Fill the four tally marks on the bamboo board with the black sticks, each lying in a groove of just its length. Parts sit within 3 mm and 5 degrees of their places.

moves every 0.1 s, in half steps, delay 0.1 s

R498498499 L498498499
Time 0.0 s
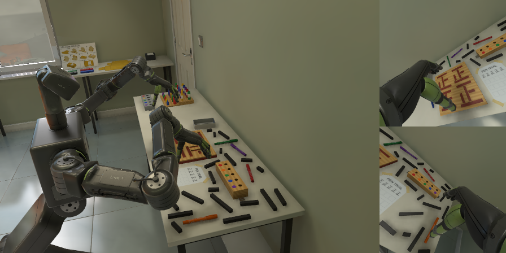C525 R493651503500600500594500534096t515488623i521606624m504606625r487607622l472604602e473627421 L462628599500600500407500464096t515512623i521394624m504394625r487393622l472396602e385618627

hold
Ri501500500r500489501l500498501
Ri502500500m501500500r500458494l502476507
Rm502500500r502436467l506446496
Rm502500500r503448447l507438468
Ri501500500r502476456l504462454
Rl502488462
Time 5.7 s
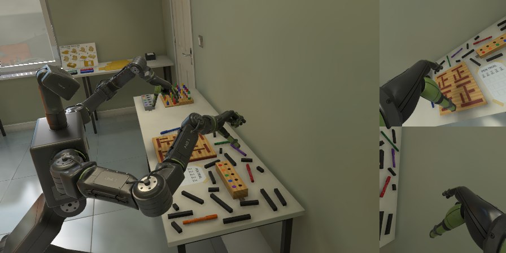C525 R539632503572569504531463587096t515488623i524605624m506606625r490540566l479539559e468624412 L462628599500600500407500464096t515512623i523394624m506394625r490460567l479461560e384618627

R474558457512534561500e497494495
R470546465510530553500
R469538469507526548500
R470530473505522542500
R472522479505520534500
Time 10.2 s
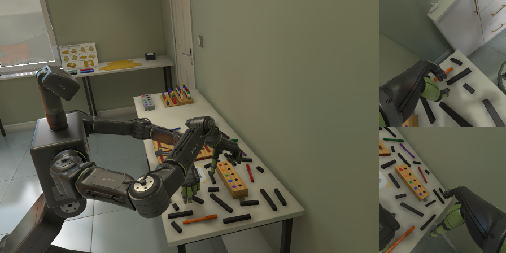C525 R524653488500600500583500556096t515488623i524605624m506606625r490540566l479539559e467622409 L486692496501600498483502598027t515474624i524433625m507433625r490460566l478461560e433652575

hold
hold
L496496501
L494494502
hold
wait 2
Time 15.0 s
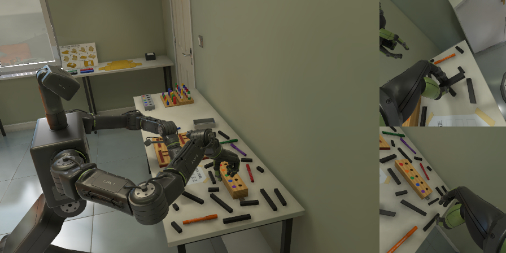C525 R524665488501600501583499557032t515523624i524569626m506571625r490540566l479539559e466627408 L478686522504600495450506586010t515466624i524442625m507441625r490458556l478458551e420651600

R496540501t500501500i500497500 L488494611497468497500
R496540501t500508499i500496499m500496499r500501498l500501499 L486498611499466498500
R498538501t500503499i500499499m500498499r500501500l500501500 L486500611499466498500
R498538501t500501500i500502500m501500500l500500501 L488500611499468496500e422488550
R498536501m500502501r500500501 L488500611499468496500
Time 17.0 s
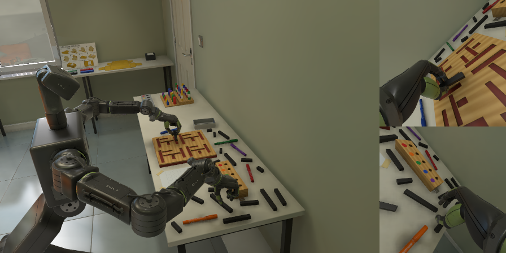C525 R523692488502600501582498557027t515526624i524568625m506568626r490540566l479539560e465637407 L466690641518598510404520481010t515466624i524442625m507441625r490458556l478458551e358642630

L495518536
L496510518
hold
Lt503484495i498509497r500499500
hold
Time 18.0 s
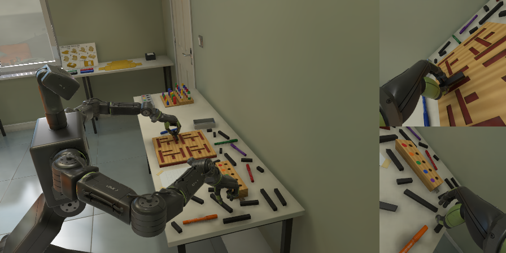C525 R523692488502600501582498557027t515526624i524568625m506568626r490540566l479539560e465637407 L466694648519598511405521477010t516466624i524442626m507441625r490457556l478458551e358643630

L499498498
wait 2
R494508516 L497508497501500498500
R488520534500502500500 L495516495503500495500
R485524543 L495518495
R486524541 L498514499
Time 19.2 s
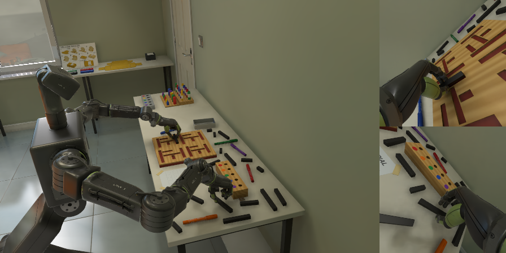C525 R519701502502600502583498555027t515526624i524568625m506568626r490540566l479539560e470643416 L465699647521597511405523478010t516466624i524442625m507441625r490457556l478458551e358644630

R499518498 L499504498490500501500
R499514498 L498502499491500505500
R499510496 L495502495494500510500
R499508496 L495502495
hold
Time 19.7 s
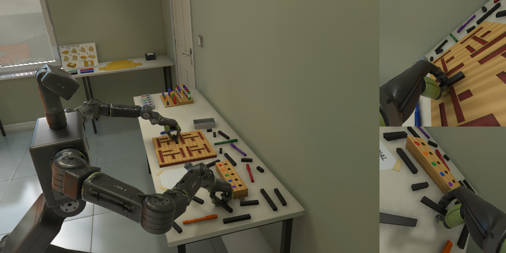C525 R519706502502600501583498556027t515526624i524568625m506568626r490540566l479539560e469645417 L465699647518598504405519476010t515466624i524441626m507441625r490457556l478458551e359644630

hold
R497500497 L502502499497500513500
R497492497t500505500i500495500m500494500 L506504500494500524500
L506502500496500522500
Rt500505500i500494500m500494500 L504502499497500513500
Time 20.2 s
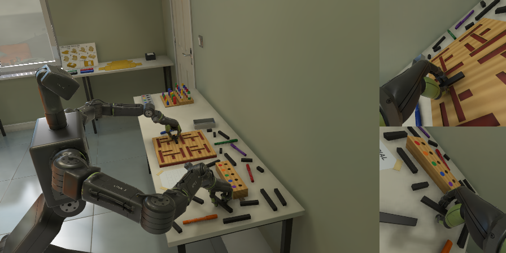C525 R519705502501600501583498555025t515527624i524567626m506567626r490540566l479539560e469645417 L465700647509600501404509475010t515466624i524441626m507441625r490457556l478458551e363645630

Rt500504500i500494500m500494500 L501500498500500506500
R499496498t500503500i500494500m500494500 L499500498
Rt500504500i500494500m500494499
Rt500501500i500498500m500498499
R499496498t500508498i499497499m500497498r500500499l500500499 Lt501488496i499507497m499506497
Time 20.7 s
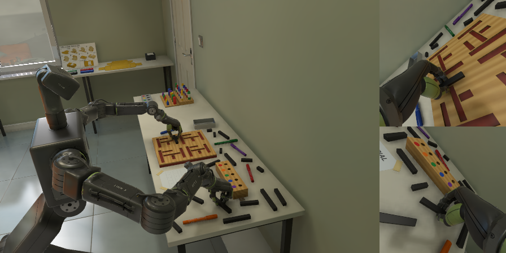C525 R519705502502600501583498556012t515531625i524559626m506558626r490540566l479539560e469645417 L465700647503600500403502475010t515466624i524441626m507441625r490457556l478458551e366645630

R498490499t501515495i499494497m500494497r500500497l501500497 Lt500496499i500502499m500502499
R496480499t502519493i498492496m500492496e501488498 Lt500501500i500499500m500499500
R484474500500504500500t502517494r500500497l501501497e501486496 Lt500503500i500497500m500497500
R468470502500510500500t502517494i498491497m499491496r500500497l501501497e501486496 L498496499t500505500i500495500m500495500
R450460505499516502500 L498488499
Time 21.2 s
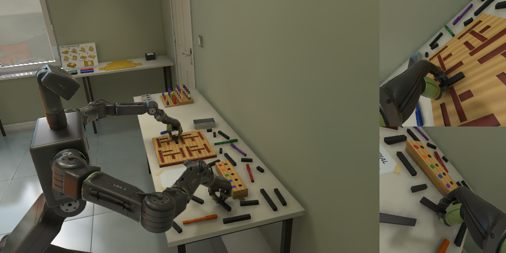C525 R518701502502600501584498554010t515534624i523559625m507558625r490540563l479539557e470643416 L466700647503600500403502475013t515467624i524439626m507439625r490457556l478458551e366645630

R438452506499520502500r500500497l500500498 L498476501t500507500i500494500m500495500r500501501l500501501
R438452506499520502500 L498474501500494500500t500504500m500496500r500501502
R443460505499516502500r500501497l500500498 L498480501500486500500t500502500r500502506l501502505
R457468503500512500500 L500482500500478500500r500501504l501501504
R471478501500508500500 L498482499500470500500r500501507l501501506
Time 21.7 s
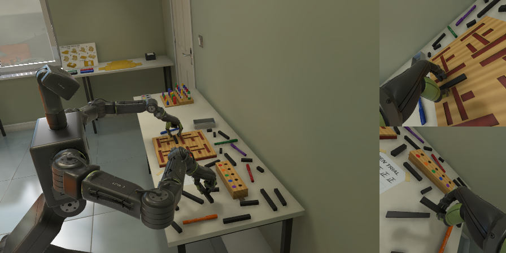C525 R503690504500600500592499540010t515533624i523559625m506558625r490540560l479540554e470639416 L465696647502600500404502470027t515474624i524433625m507433625r490458558l478459552e366644630

R485488500t501517494r500501498l500501498 L496482499500466500500
L494480502502466499500r500501504l500501504
L492480502502466499500l500500502
Rr499501499l500501499 L492482502501464502500l500500501
L490484503501464502500
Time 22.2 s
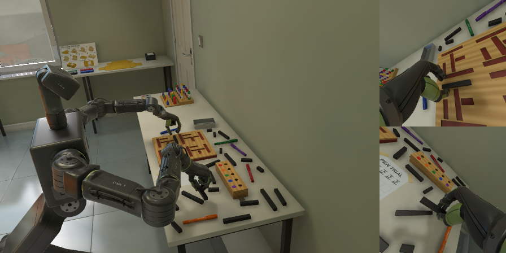C525 R499688504500600500593499537010t515533624i523559625m506558625r490542557l478541551e471639417 L464692648503600501418503443027t515474624i524432625m507432625r490460566l478461559e366643630

L490484503500466500500e513492501
L487486506500466500500
L486488508500464500500
L487492506501464502500
L487494506501466502500
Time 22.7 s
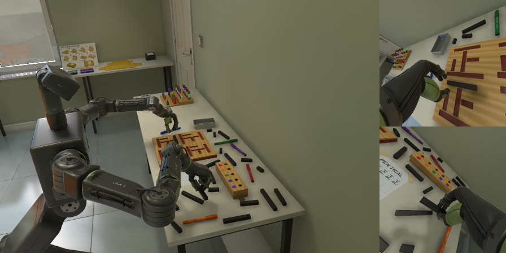C525 R499688504500600500593499537010t515533624i523559625m506558625r490542556l478542551e471639417 L461688650502600502442502419027t515474624i524432625m507432625r490460566l478461560e369642630

L487496506500472500500
L487496506500476500500
L489496505501482502500
L492496502501488502500
L496498501
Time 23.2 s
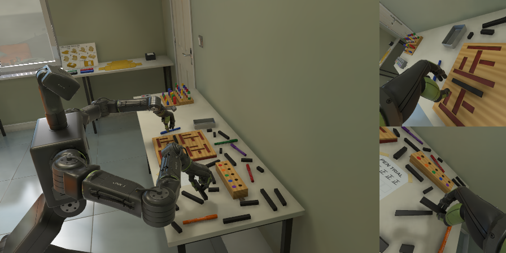C525 R499688504500600500593499537010t515533624i523559625m506558625r490542556l478542551e471639417 L458688652501600502464502407027t515474624i524432625m507432625r490460566l478461560e371643630

L498498499
hold
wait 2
B500500495
B501501486
B502502476
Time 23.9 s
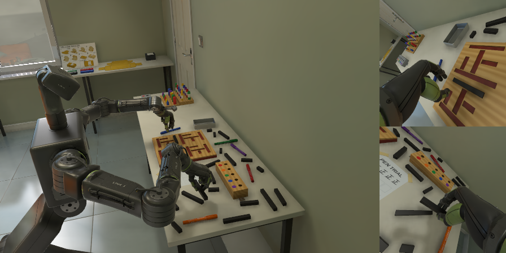C525 R499688504500600500593499536010t515533624i523559625m506558625r490542556l478542551e470639417 L458688652500600502466502406027t515474624i524432625m507432625r490460566l478461560e372643630

B503502467
B504503458
B505503450
B505504443
B506504436
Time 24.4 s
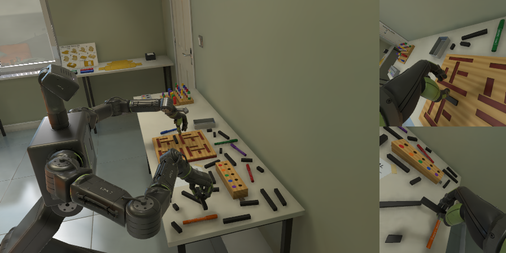C525 R500688488500600500597499523010t515533624i523559625m506558625r490542556l478542551e460639406 L480688640500600502453502412027t515474624i524432625m507432625r490460566l478461560e392643630

R498498499 L498496499 B507504430
B507505426
B507505423
B507505421
B507505419
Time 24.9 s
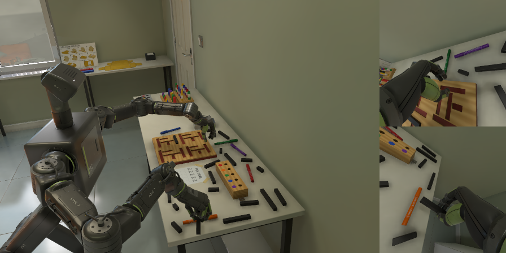C525 R496688457500600500600500497010t515533624i523559625m506558625r490542556l478542551e435639389 L516688610501600502431502427027t515474624i524432625m507432625r490460566l478461560e429643623

B507505419
B507505421
B507505424
B507504428
B507504433
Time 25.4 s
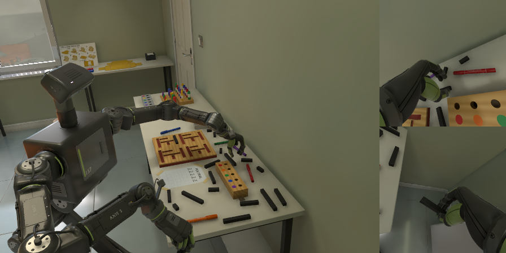C525 R481688425501600500594499467010t515533624i523559625m506558625r490542556l478542551e403639378 L546688565501600501413502451027t515474624i524432625m507432625r490460566l478461560e466643603

B506504439
B505504446
B504503453
B503502462
B502502471
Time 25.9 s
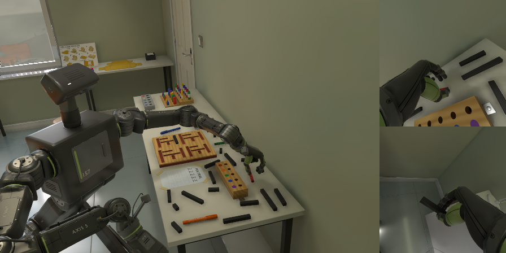C525 R465688405501600500585499447010t515533624i523559625m506558625r490542556l478542551e378639376 L559688527501600501404502472027t515474624i524432625m507432625r490460566l478461560e490643582

B502502480
B501501490
hold
hold
hold
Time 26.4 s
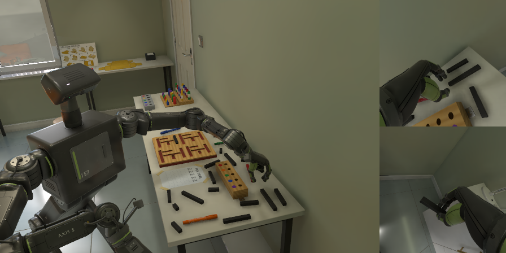C525 R459688400501600500581499442010t515533624i523559625m506558625r490542556l478542551e370639377 L561688515501600501402502478027t515474624i524432625m507432625r490460566l478461560e496643575

hold
hold
L498506499
L498514499
L498516499
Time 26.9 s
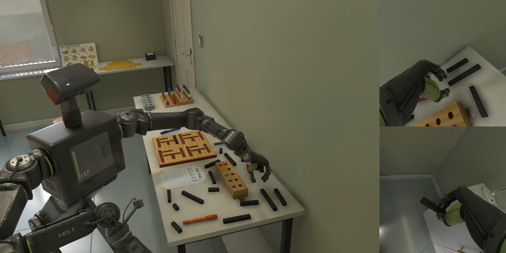C525 R459688400501600500581499442010t515533624i523559625m506558625r490542556l478542551e371639377 L561689515501600501402502478027t515474624i524432625m507432625r490460566l478461560e496643575

L498512499
L498506499
hold
hold
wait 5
L513510478
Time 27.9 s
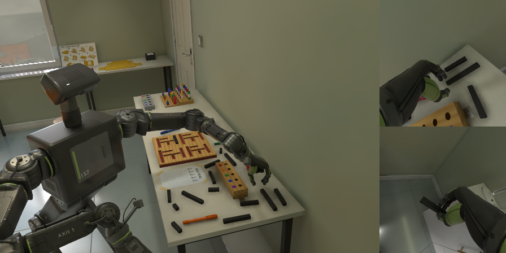C525 R459688400501600500581499442010t515533624i523559625m506558625r490542556l478542551e371639377 L561692515502600501402502478027t515474624i524432625m507432625r490460566l478461560e495644575

L527522455
L535528445
L534528449
L519530470
L504532491
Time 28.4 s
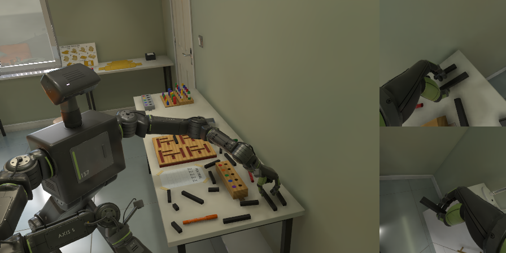C525 R459688400500600500581500442010t515533624i523559625m506558625r490542556l478542551e371639377 L569699504501600501402501478027t515474624i524432625m507432625r490460566l478461560e499648562

L499530502
L497524503
L498512501
hold
hold
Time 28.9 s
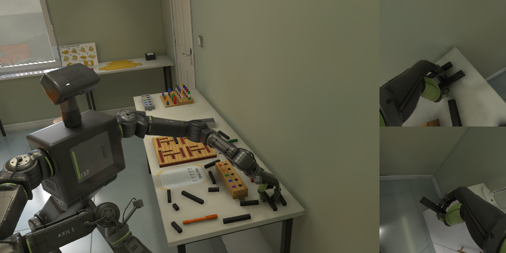C525 R459688400501600500581499442010t515533624i523559625m506558625r490542556l478542551e370639377 L569705504502600501403502478027t514474624i524432625m507432625r490460566l478461560e499651560

hold
L498496501
L498490501t501496500i500505500m499505500
hold
Lt500496500i500505500m500505500
Rt500517494m500492497 Lt500497500i500506500m500505500
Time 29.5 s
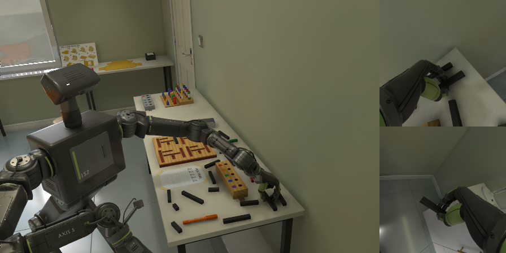C525 R459688400500600500581500442010t515533624i523559625m506558625r490542556l478542551e371639377 L569704504501600501402502478020t515471624i524436626m506436625r490460566l478461560e499651560

Lt500497500i500505500m500505500
Lt500497500i500506500m500505500
Lt500499500i500506500m500505500
Lt500498499i499502499m500501499
Lt501490497i499504498m500503498r500499498l501500498
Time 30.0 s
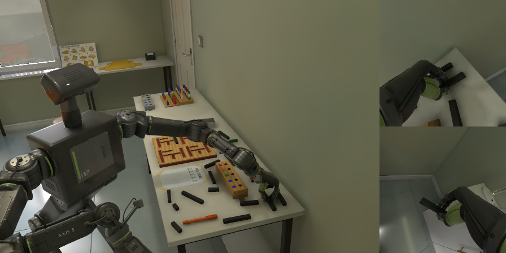C525 R459688400501600500581499442010t514534624i523558625m506559626r490542556l478542551e370639377 L569704504502600501402502478013t515470625i524443626m506442626r490460566l478461560e499651560

Lt502483495i498506497m500505497r500500497
Lt502482495i498507497m499507497l501500497
Li498509497m499508497r500500497
Rt502517495i499491497m499491496 Lr500500497l501500498
Ll500500498
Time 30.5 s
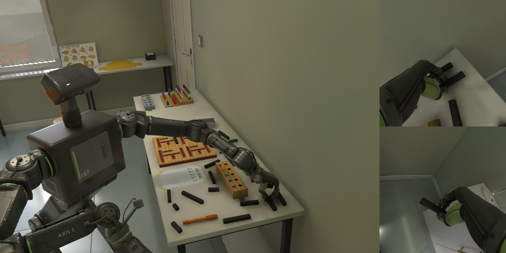C525 R459688400501600500581499442010t514534624i523558625m506559626r490542556l478542551e370639377 L569704504502600501403502478010t515467624i523442626m506442625r490460562l479461556e499651560

Lr500500497l500500498
R499498502 L498496499
R508498514497500497500 L498488499r500499497l500499498
R518498530495500495500 L498478501
R532498549489500490500 L499462502e503480505
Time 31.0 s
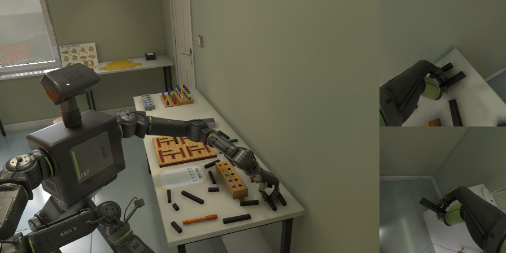C525 R461688402502600498581497442010t514534624i524558625m506559626r490542556l478542551e372639377 L569703503502600501402502478010t515467624i524442626m506442625r490460558l479460553e499651560

R544498563484500488500 L498446501r500499498l500499498
R544500565484502488500 L500422500498500501500
R538500558485502490500t503517494 L500408500499500502500
R528498544489500490500e554508525 L498406499r499498499l500499499
R520498530492500494500e538500517 L498418499
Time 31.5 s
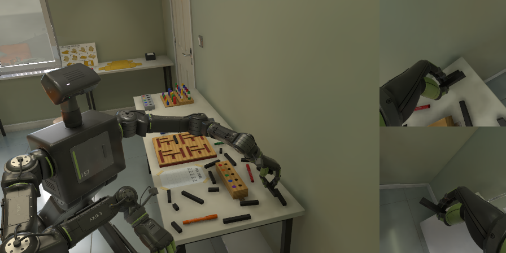C525 R472688417512598485580482443010t515534624i524558626m506559626r490542556l478542551e389643383 L569685504501600500402501478010t515467624i524442626m506442625r490459556l478459551e500644561

R510498514497500497500 L498436499501500502500
L498456499
L498478499
hold
L498496501
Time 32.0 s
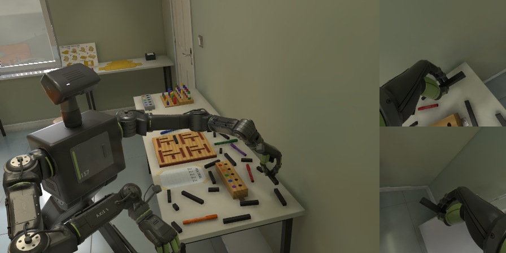C525 R474688420514598483579479443010t515534624i524558626m506559626r490542556l478542551e394643386 L569673504500600500403500478010t515467624i524442626m506442625r490457556l478458551e501639560

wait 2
B497503505
B491507515
B485513526
B479518536
R498494507 B473522545
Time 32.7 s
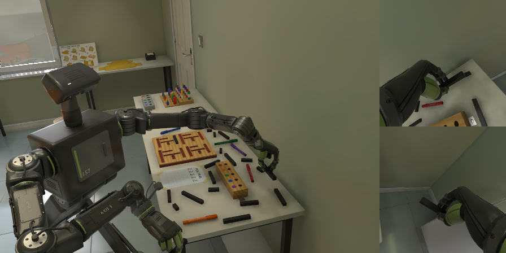C525 R477688427514598485582479446010t515534624i524558626m506559626r490542556l478542551e398643391 L568673515500600501404500474010t515467624i524442626m506442625r490457556l478458551e498639569

B467526554
B463529561
B459532567
Lt501484495m500508496 B456534572
B453536576
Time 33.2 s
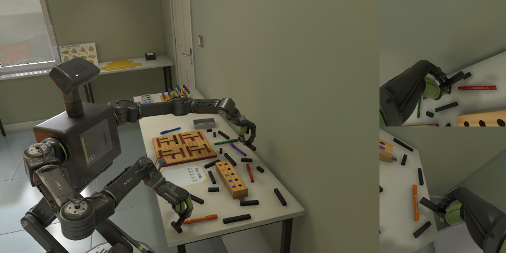C525 R484688471517598487591479465010t515534624i524558626m506559626r490542556l478542551e415643418 L555673576499600500411500454010t515467624i524442626m506442625r490457556l478458551e475639614

L496496499 B452536578
B451537580
B452536579
B453535576
B456534573
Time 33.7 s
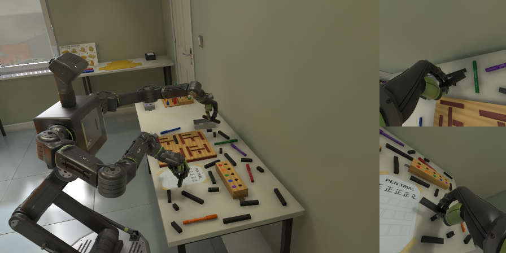C525 R478688533520598493598479493010t515534624i524558626m506559626r490542556l478542551e428643462 L515673654500600500428499430010t515467624i523443626m506442625r490457556l478458551e428639667

B459532568
B463529561
B467526554
B473522546
B478518537
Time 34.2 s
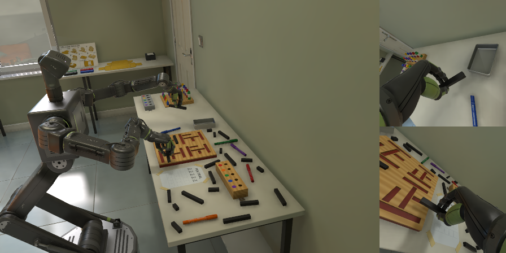C525 R459688582521598498596479517010t515534624i524558626m506559626r490542556l478542551e428643500 L465673708500600500448500415010t515467624i523443626m506442625r490457556l478458551e378639698

B484513526
B491508516
hold
hold
Rt504517494
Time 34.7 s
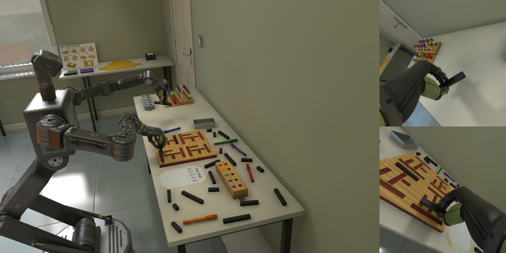C525 R450688597522598500594479526010t515534624i524558626m506559626r490542556l478542551e426643513 L444673724500600500456500410010t515467624i523443626m506442625r490457556l478458551e359639706

hold
hold
hold
hold
hold
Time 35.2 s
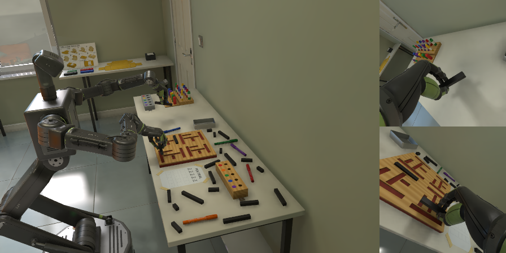C525 R450688597522598500594479525010t516533624i524559626m506558626r490542556l478542551e426643514 L445673724500600500456500410010t515467624i523443626m506442625r490457556l478458551e359639706

R499500498
R501512502
R502524506 L498496499
R502528506t501517494
R502522506
